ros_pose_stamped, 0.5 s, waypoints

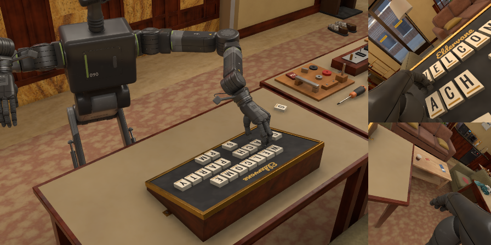R 367 -359 216, -1 0 -100, 99 -15 -1, 96, tips 15 -12 123, 21 106 124, 4 106 125, -13 107 122, -28 104 102. L 647 423 89, 23 9 -97, -92 -30 -25, 56, tips 15 -9 125, 24 -80 125, 6 -80 125, -10 -42 58, -22 -41 52. Base. Camera 1721 -274 996, -78 30 -55, 36 93 0
right_pose: {position: {x: 0.3674, y: -0.3588, z: 0.2161}, orientation: {x: -0.757, y: -0.654, z: 0.003, w: 0.001}}
right_gripper: {position: 0.0960}
right_thumb: {thumb_x: 0.0150, thumb_y: -0.0120, thumb_z: 0.1231}
right_index: {index_x: 0.0211, index_y: 0.1056, index_z: 0.1242}
right_middle: {middle_x: 0.0040, middle_y: 0.1063, middle_z: 0.1253}
right_ring: {ring_x: -0.0125, ring_y: 0.1067, ring_z: 0.1216}
right_little: {little_x: -0.0281, little_y: 0.1044, little_z: 0.1022}
left_pose: {position: {x: 0.6466, y: 0.4230, z: 0.0895}, orientation: {x: -0.802, y: 0.584, z: -0.067, w: 0.107}}
left_gripper: {position: 0.0559}
left_thumb: {thumb_x: 0.0147, thumb_y: -0.0093, thumb_z: 0.1246}
left_index: {index_x: 0.0242, index_y: -0.0800, index_z: 0.1254}
left_middle: {middle_x: 0.0061, middle_y: -0.0805, middle_z: 0.1255}
left_ring: {ring_x: -0.0099, ring_y: -0.0420, ring_z: 0.0578}
left_little: {little_x: -0.0219, little_y: -0.0407, little_z: 0.0525}
base: {forward: 0.0000, left: 0.0000, turn_left: 0.000}

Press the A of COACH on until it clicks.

right_pose: {position: {x: 0.3672, y: -0.3590, z: 0.2160}, orientation: {x: -0.757, y: -0.654, z: 0.003, w: 0.001}}
left_pose: {position: {x: 0.6063, y: 0.4118, z: 0.0856}, orientation: {x: -0.804, y: 0.591, z: -0.038, w: 0.050}}
left_gripper: {position: 0.0672}
left_thumb: {thumb_x: 0.0148, thumb_y: -0.0052, thumb_z: 0.1245}
left_index: {index_x: 0.0241, index_y: -0.0877, index_z: 0.1253}
left_middle: {middle_x: 0.0061, middle_y: -0.0878, middle_z: 0.1254}
left_ring: {ring_x: -0.0098, ring_y: -0.0407, ring_z: 0.0648}
left_little: {little_x: -0.0213, little_y: -0.0393, little_z: 0.0588}
